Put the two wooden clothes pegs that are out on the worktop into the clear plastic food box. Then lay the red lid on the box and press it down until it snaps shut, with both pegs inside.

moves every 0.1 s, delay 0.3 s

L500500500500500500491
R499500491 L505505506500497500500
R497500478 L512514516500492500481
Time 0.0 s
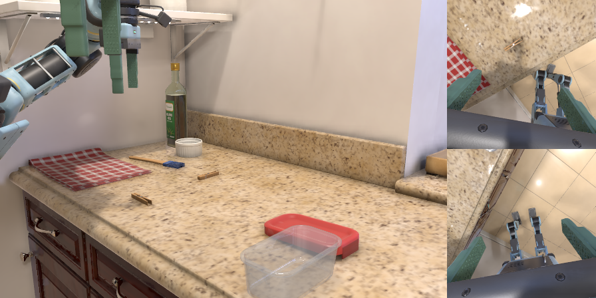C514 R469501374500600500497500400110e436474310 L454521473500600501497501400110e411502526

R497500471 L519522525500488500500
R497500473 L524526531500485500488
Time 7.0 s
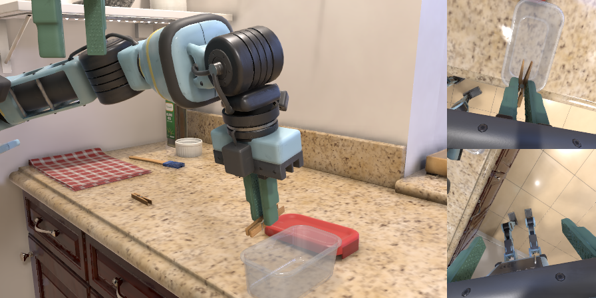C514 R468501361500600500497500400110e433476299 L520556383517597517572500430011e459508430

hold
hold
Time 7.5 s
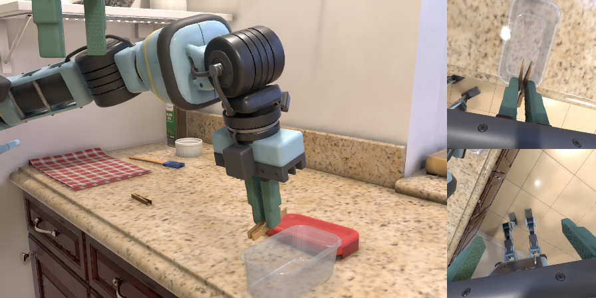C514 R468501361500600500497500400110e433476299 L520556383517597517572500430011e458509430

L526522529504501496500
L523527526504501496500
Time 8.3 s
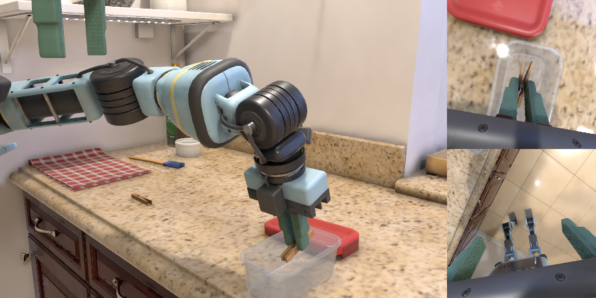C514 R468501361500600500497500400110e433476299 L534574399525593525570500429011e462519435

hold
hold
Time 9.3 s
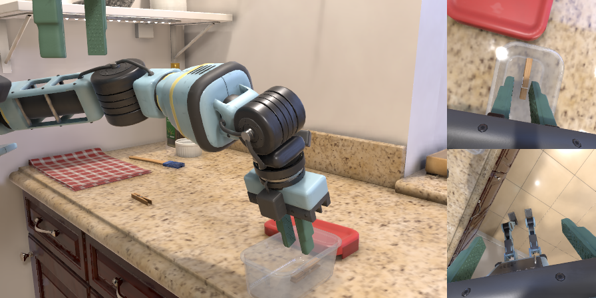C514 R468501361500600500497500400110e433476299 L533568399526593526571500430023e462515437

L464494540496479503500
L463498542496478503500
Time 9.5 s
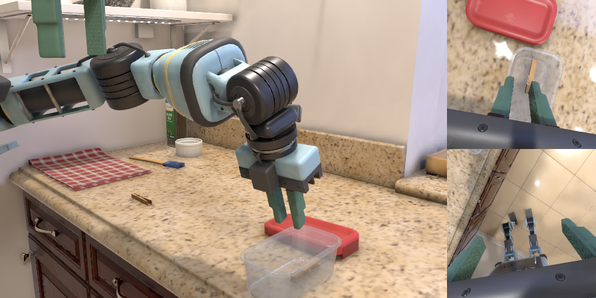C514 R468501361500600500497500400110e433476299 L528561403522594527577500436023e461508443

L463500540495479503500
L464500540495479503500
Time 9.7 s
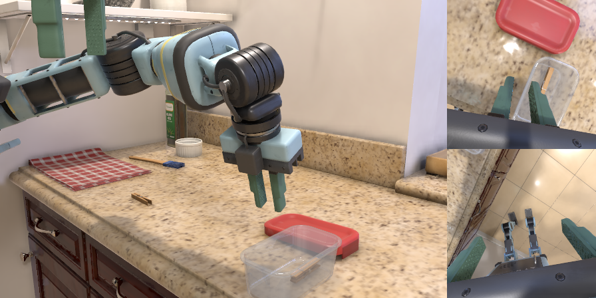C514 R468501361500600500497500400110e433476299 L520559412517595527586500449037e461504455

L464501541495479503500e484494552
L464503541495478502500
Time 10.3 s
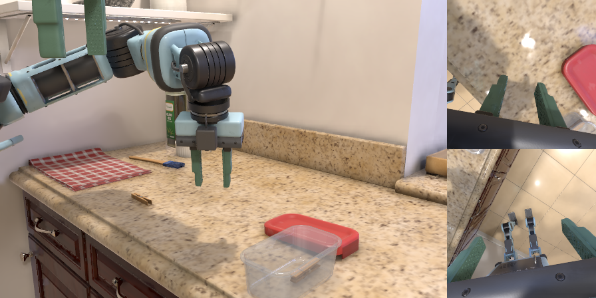C514 R468501361500600500497500400110e433476299 L497560438502598520600499494040e451501489

L466508539495479500500e464509546
L466509539495479499500e460511544
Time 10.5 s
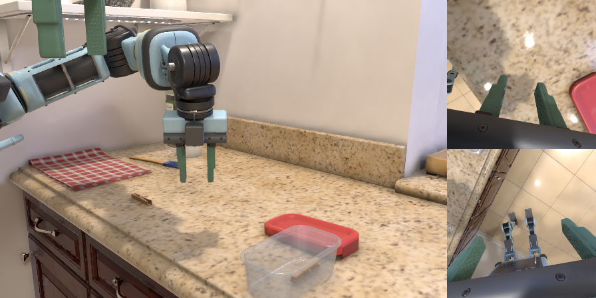C514 R468501361500600500497500400110e433476299 L489561446499599516600499509040e445502500

L466508539495479499500
L467508539496479499500
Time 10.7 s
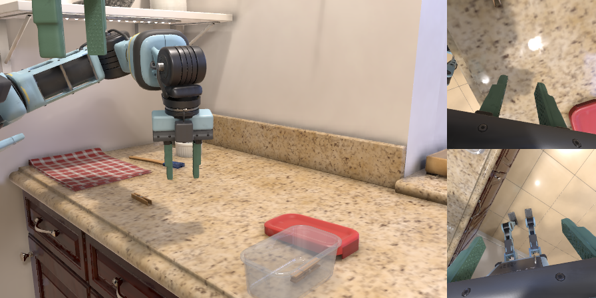C514 R468501361500600500497500400110e433476299 L481562455497599512597500524040e437504510

L468508538496480498500
L470507535496482498500
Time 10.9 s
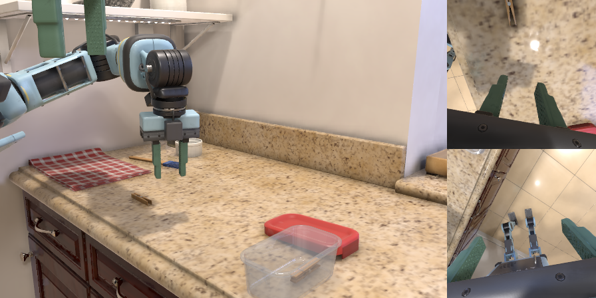C514 R468501361500600500497500400110e433476299 L474564463497600507592500539040e428507519

L476506528497486499500
L483505520499489499500
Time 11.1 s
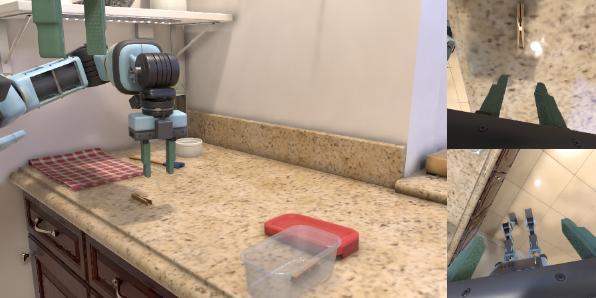C514 R468501361500600500497500400110e433476299 L467566471498600504585500553040e417513527

L492502511
L498500503500498500500
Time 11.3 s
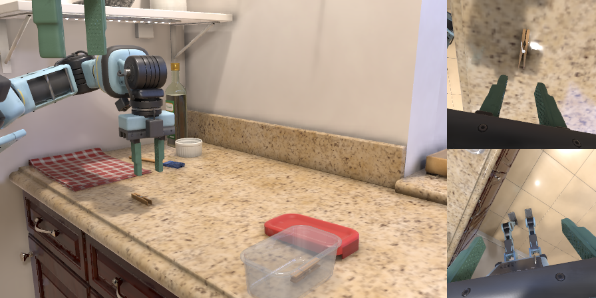C514 R468501361500600500497500400110e433476299 L461567477499600500578500562040e408518532

hold
hold
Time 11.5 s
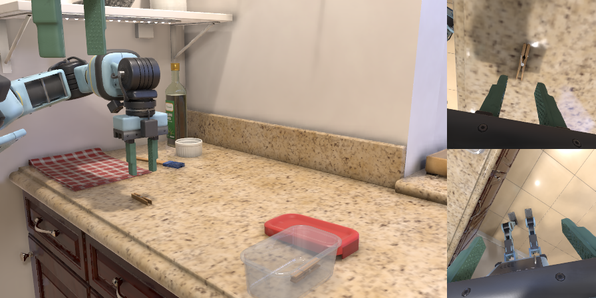C514 R468501361500600500497500400110e433476299 L459568480500600500575500566040e404520533

L499514501500501500500
L498528502500502500500
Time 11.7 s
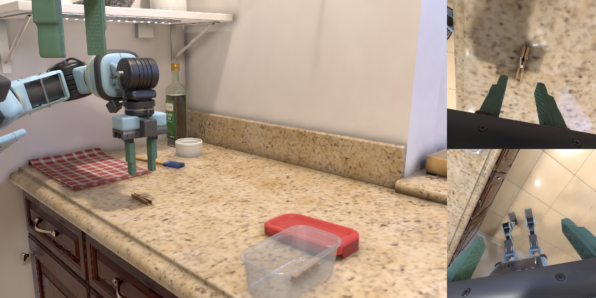C514 R468501361500600500497500400110e433476299 L459568480500600500575500567040e404520533

L498532502
L499529502
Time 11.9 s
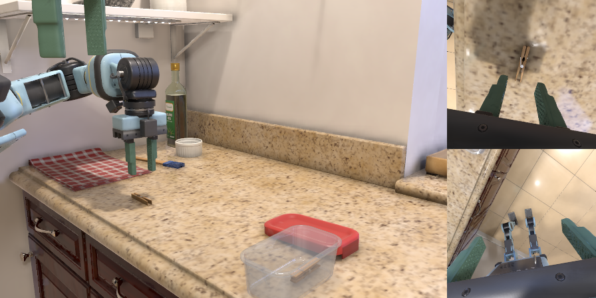C514 R468501361500600500497500400110e433476299 L459570480500600500575500566040e404521534

L499522501
L498515501
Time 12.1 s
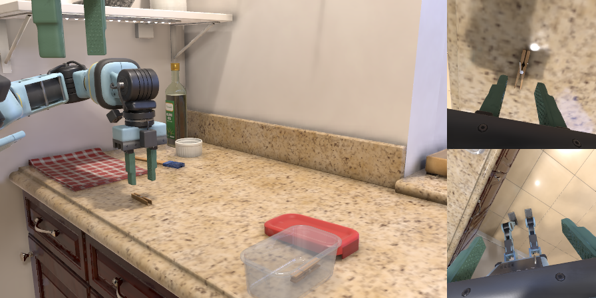C514 R468501361500600500497500400110e433476299 L458577480500600500576500565040e403523534

L499508501
hold
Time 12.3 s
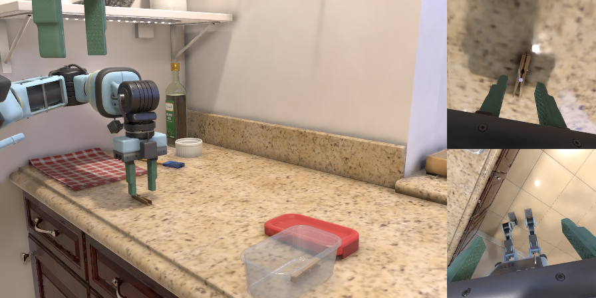C514 R468501361500600500497500400110e433476299 L458582481500600500576500565040e403525534

L500500500
hold
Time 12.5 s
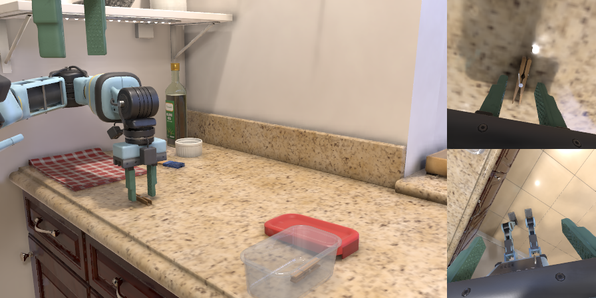C514 R468501361500600500497500400110e433476299 L458584481500600500576500565040e402525534

L500500500500500500460
L500500500
hold
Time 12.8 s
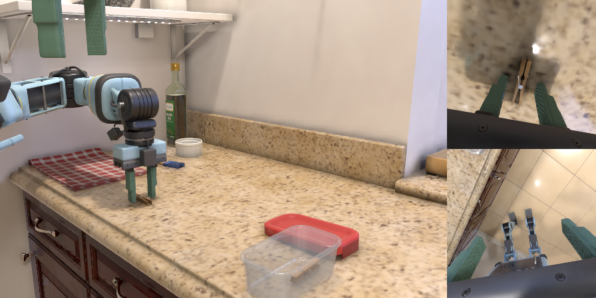C514 R468501361500600500497500400110e433476299 L458584481500600500576500565040e402525534

hold
hold
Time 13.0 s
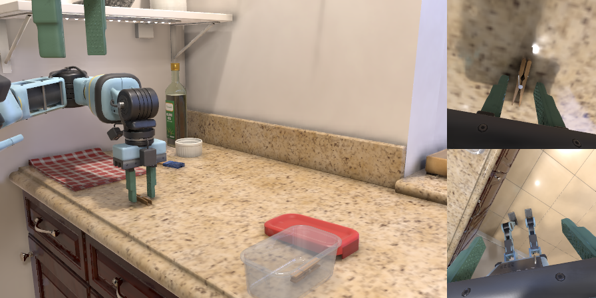C514 R468501361500600500497500400110e433476299 L458584481500600500576500565023e402525534

hold
L500497499
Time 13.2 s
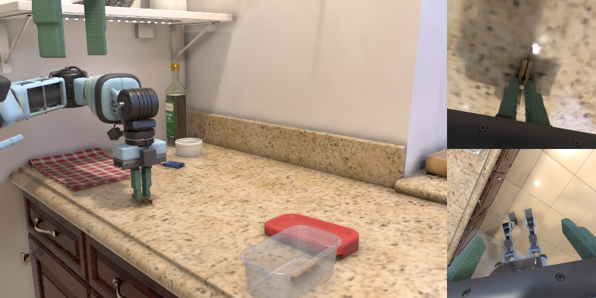C514 R468501361500600500497500400110e433476299 L458584481500600500576500565011e402525534

L502484496
L505469492
L507457488500501500500
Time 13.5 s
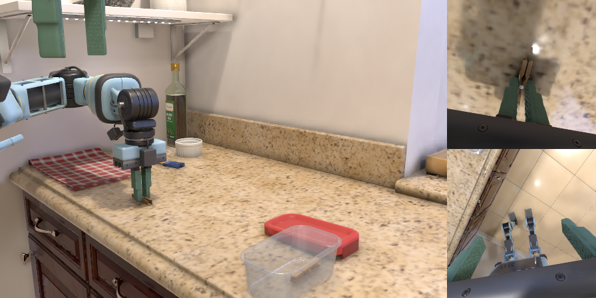C514 R468501361500600500497500400110e433476299 L458584481500600500576500565011e402525534

L510452484500503500500
L515456475501507501500
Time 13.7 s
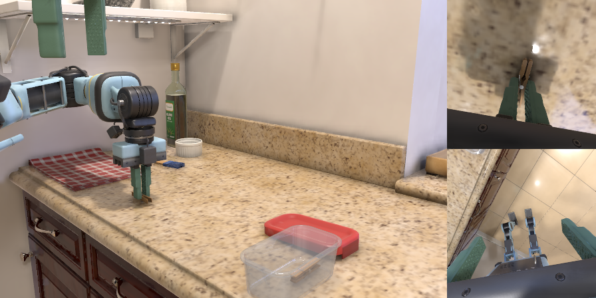C514 R468501361500600500497500400110e433476299 L458580480500600500576500565011e404523534

L520465466502512502500e540467476
Re498498500 L525479459502517502500e544468470
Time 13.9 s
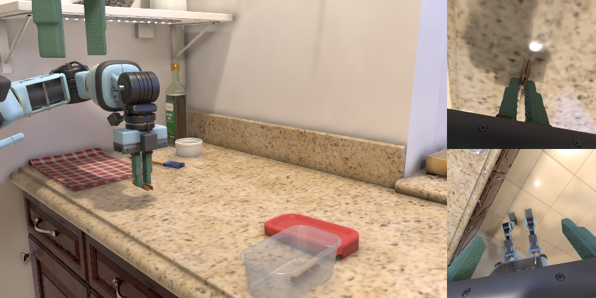C514 R468501361500600500497500400110e433476299 L460570477500600500577500564011e408519532

L528490455502520501500
L529497453503521501500
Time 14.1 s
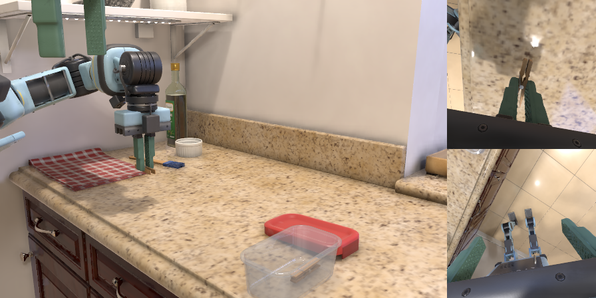C514 R468501361500600500497500400110e433476299 L464561471499600501581500559011e417512527

L529500453503522501500
L529500453503522500500e539488455
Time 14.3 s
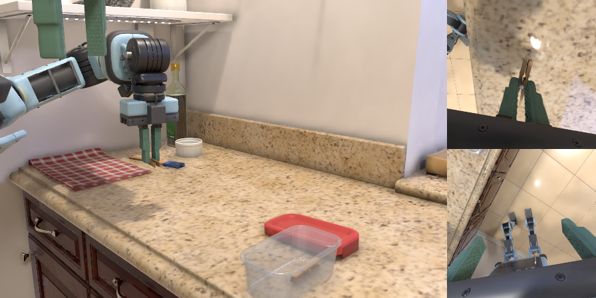C514 R468501361500600500497500400110e433475299 L470557462498600503588500548011e427507520

L529500453503522500500e534490454
L529500454503522500500e532495451
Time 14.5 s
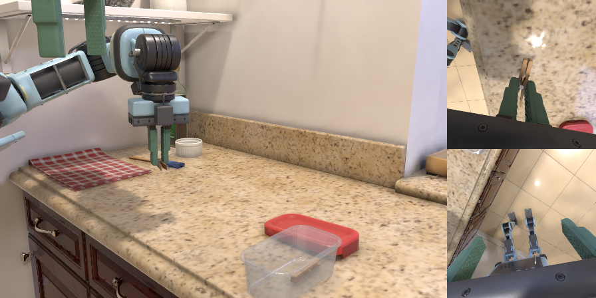C514 R468501361500600500497500400110e433475299 L476556452497600506594500533011e437504510

L529500454503522500500e528498451
L530500454503522499500e524498449
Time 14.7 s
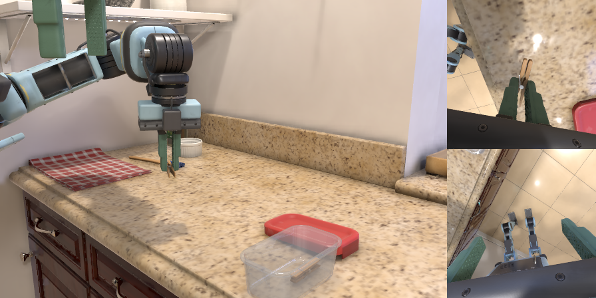C514 R468501361500600500497500400110e433475299 L482556442498600509599500517011e445501500

L530500453503522498500
L530500453503522498500
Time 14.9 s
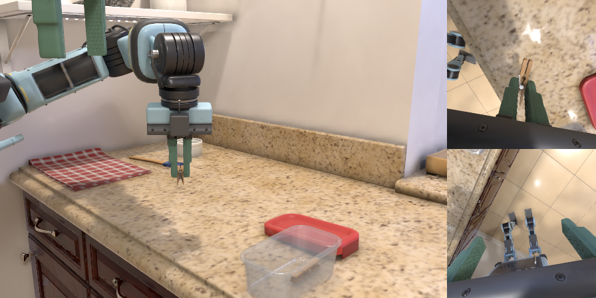C514 R468501361500600500497500400110e433476299 L489556432499599512600501500011e451501489

L531500454503522498500
L531500454502522498500
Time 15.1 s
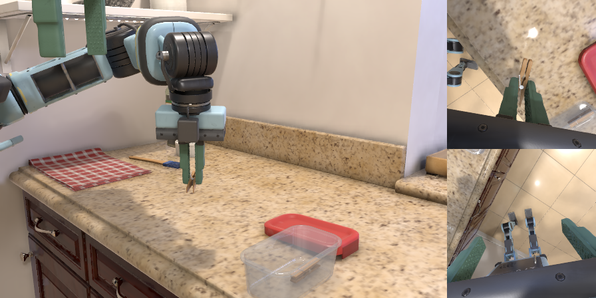C514 R468501361500600500497500400110e433475299 L495556422502599515599501484011e456501477

L531500453502522498500
L530499455502521497500
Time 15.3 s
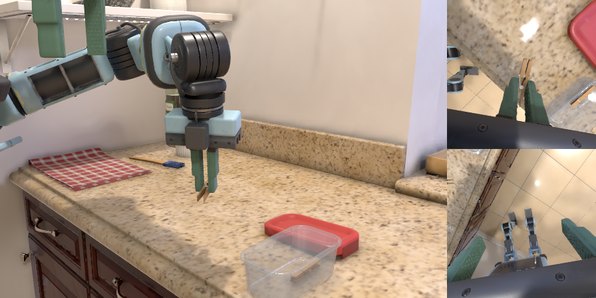C514 R468501361500600500497500400110e433475299 L502556411505599516595501468011e459502465

L528500458502520497500
L524500467502516497500
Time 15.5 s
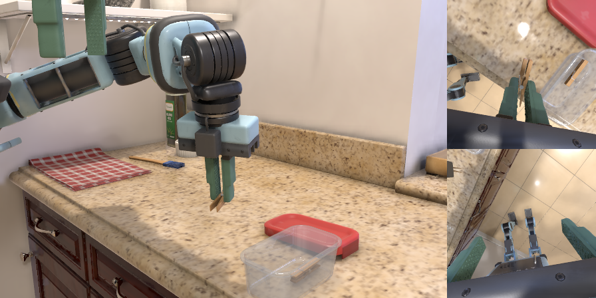C514 R468501361500600500497500400110e433475299 L508556401508598517588501453011e461504453

L518500477502512497500
L510499489
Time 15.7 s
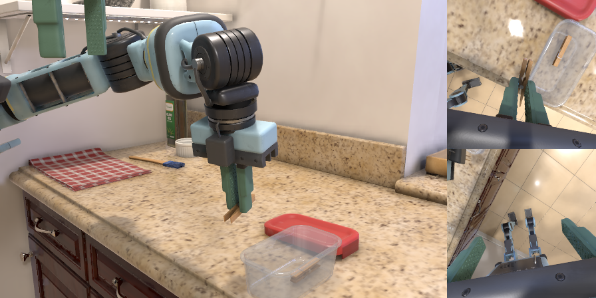C514 R468501361500600500497500400110e433475299 L514556391512598517580501440011e460507440

L504500498500502499500
L502500501
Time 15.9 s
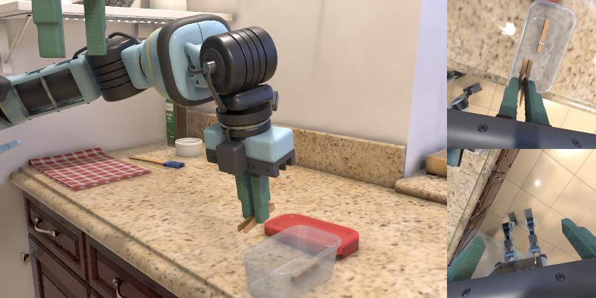C514 R468501361500600500497500400110e433475299 L519556385516597517573501431011e459509431

hold
hold
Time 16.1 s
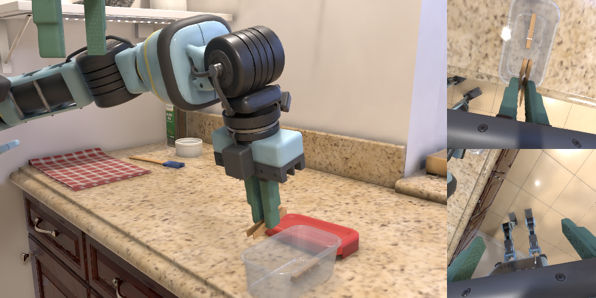C514 R468501361500600500497500400110e433475299 L520556383517597518570500429011e459509430

L503511507502499498500
L507523515504499496500
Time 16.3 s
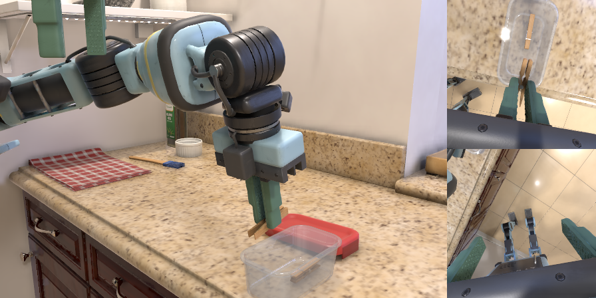C514 R468501361500600500497500400110e433475299 L521556383517597517570500428011e459509429

L509534517505499495500
L508538515504500495500
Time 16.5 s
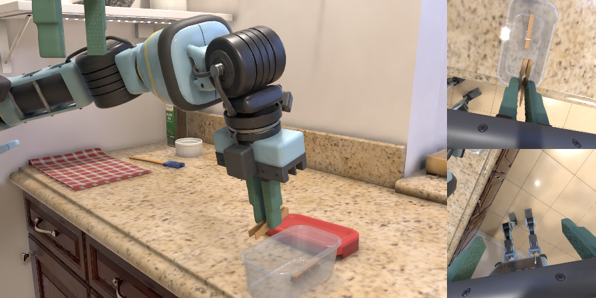C514 R468501361500600500497500400110e433475299 L521556383518597517570500428011e459510431

L505536509504500496500
L504528506503500497500
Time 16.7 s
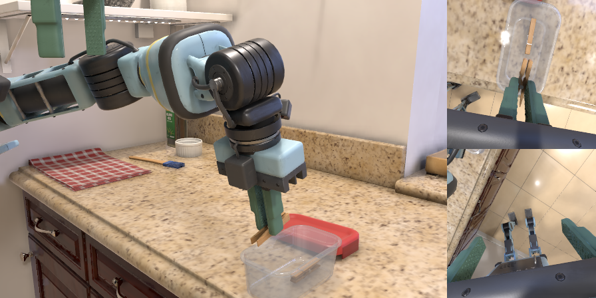C514 R468501361500600500497500400110e433475299 L523562387521595521570500429011e461512434

L502520502
L501514501501500499512
